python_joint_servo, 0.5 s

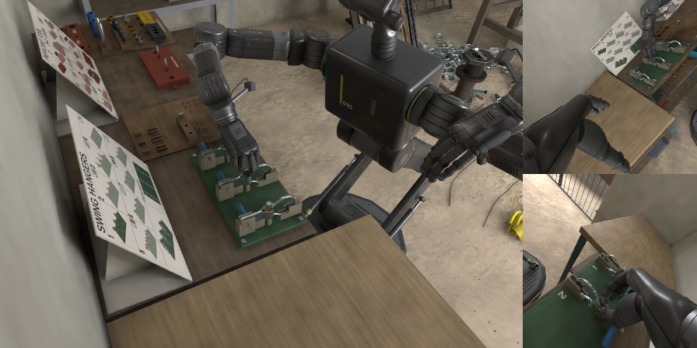R joints 108 39 -88 98 116 -65 -33, 487 -66 87, 0 -1 -100, 2 100 -1, 18, tips 15 30 124, 23 63 125, 6 64 125, -10 40 66, -22 39 59. L joints 126 80 -53 108 114 -109 12, 327 366 311, 0 0 -100, -87 49 0, 96, tips 15 12 123, 21 -106 124, 4 -106 125, -13 -107 122, -28 -104 102. Torso joints 170. Base. Camera 999 546 861, -48 -52 -71, -75 67 2
right.servo_j([1.888, 0.689, -1.530, 1.705, 2.023, -1.135, -0.578])
right.gripper.move(0.018)
right.move_thumb(0.015, 0.030, 0.124)
right.move_index(0.023, 0.063, 0.125)
right.move_middle(0.006, 0.064, 0.125)
right.move_ring(-0.010, 0.040, 0.066)
right.move_little(-0.022, 0.039, 0.059)
left.servo_j([2.205, 1.399, -0.929, 1.886, 1.995, -1.904, 0.206])
left.gripper.move(0.096)
left.move_thumb(0.015, 0.012, 0.123)
left.move_index(0.021, -0.106, 0.124)
left.move_middle(0.004, -0.106, 0.125)
left.move_ring(-0.013, -0.107, 0.122)
left.move_little(-0.028, -0.104, 0.102)
torso.move(0.170)
base.move(0.000, 0.000, 0.000)

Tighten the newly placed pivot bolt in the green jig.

right.servo_j([1.826, 0.350, -1.464, 1.207, 2.237, -1.809, -1.635])
right.gripper.move(0.019)
right.move_thumb(0.015, 0.030, 0.125)
right.move_index(0.024, 0.063, 0.125)
right.move_middle(0.006, 0.065, 0.125)
right.move_little(-0.021, 0.039, 0.059)
left.servo_j([2.205, 1.400, -0.929, 1.888, 1.996, -1.904, 0.207])
